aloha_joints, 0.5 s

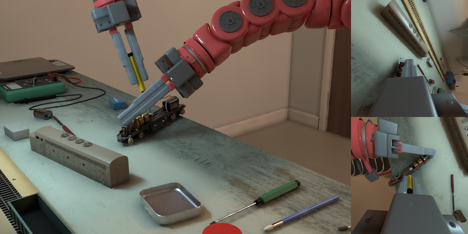R joints -7 33 19 -11 5 -24 -102, 589 -250 949, -16 30 -94, 92 -29 -25, 10. L joints -28 9 -10 15 -48 -13 110, 654 -185 899, 79 -22 -57, 43 -45 78, 0. Torso joints 828. Camera 991 447 1140, -54 -78 -32, -82 58 -3
[-0.495, 0.154, -0.169, 0.259, -0.833, -0.222, 1.913, 0.00, -0.122, 0.581, 0.328, -0.189, 0.083, -0.414, -1.783, 0.12, 0.828]

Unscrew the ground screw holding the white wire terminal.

[-0.494, 0.156, -0.168, 0.256, -0.832, -0.221, 1.918, 0.00, -0.172, 0.569, 0.356, -0.167, 0.091, -0.432, -1.529, 0.01, 0.829]
